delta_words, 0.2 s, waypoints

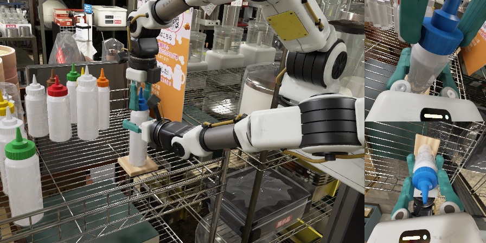R -77 306 786, 0 100 -1, 47 1 88, 40. L -86 367 794, -69 13 71, 71 0 70, 46. Camera 500, 4 41 91, 100 -9 0

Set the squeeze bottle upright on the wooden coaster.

R left 1 down 3 near 1 cw 31 close 16 L up 1 near 1 tipaway 0 close 16
